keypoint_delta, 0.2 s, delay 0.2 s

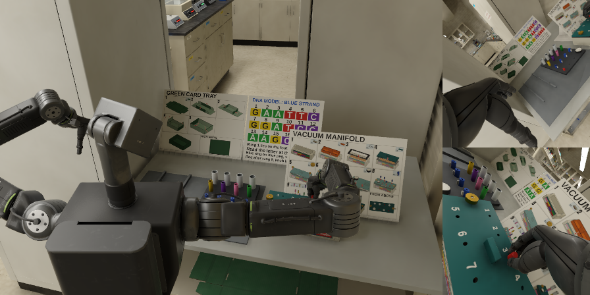R 291 872 1122, -2 100 2, -20 -2 98, 4, tips 12 30 105, 21 47 106, 5 47 105, -8 36 48, -17 33 46. L -446 606 1095, 0 100 0, -46 0 -89, 81, tips 13 10 103, 18 -89 104, 3 -90 105, -11 -90 102, -24 -88 86. Base. Camera 1780, -2 50 86, 100 4 0

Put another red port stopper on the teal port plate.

R500501500501500496499500505t500499500i500503500m500502500r500499499l500500500 L500500500 B500500500
